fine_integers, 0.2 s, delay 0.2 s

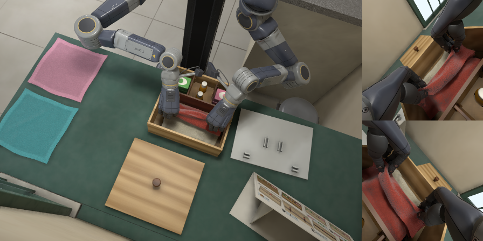R 468 44 78, 1 0 -100, 94 34 1, 0, tips 15 36 125, 21 52 126, 2 48 125, -13 47 122, -28 49 109. L 455 201 85, -1 0 -100, -94 34 1, 0, tips 15 -39 125, 23 -53 126, 1 -51 126, -13 -47 121, -28 -49 109. Base. Camera 891 154 1130, -36 -6 -93, -33 94 7
46797,4422,7838,18047,25633,97,0,1480,3634,12500,2071,5187,12609,189,4839,12547,-1284,4657,12169,-2757,4909,10917,45514,20147,8527,17982,-25697,-101,0,1475,-3902,12476,2262,-5300,12650,125,-5106,12566,-1262,-4721,12128,-2763,-4922,10936,0,0,0

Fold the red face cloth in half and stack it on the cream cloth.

46645,4471,12509,18049,25636,77,0,2062,7685,10339,1898,2838,11492,457,3759,11888,-1284,4650,12169,-2795,4959,10912,45760,20201,13372,18059,-25796,48,0,2045,-7766,10326,1864,-2796,11421,463,-3916,11940,-1251,-4756,12125,-2770,-4915,10936,1,0,-3
